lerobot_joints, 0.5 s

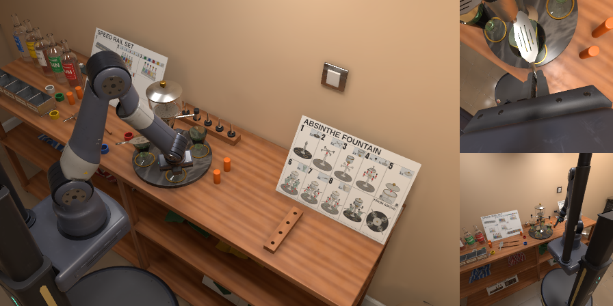R joints 30 33 117 47 35 62, 397 -90 129, 28 32 -91, 74 -67 0, 7. Torso joints 539. Base. Camera -373 -870 1290, 58 41 -71, 58 -82 0
{"j1.pos": 30.3, "j2.pos": 32.9, "j3.pos": 116.6, "j4.pos": 46.9, "j5.pos": 34.6, "j6.pos": 61.6, "grip.pos": 6, "t1.pos": 539.0, "forward.pos": 0.0, "left.pos": 0.0, "turn_left.pos": 0.0}

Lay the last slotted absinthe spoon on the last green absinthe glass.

{"j1.pos": 30.3, "j2.pos": 33.0, "j3.pos": 116.5, "j4.pos": 46.7, "j5.pos": 34.5, "j6.pos": 61.8, "grip.pos": 27, "t1.pos": 539.0, "forward.pos": 0.0, "left.pos": 0.1, "turn_left.pos": 0.0}
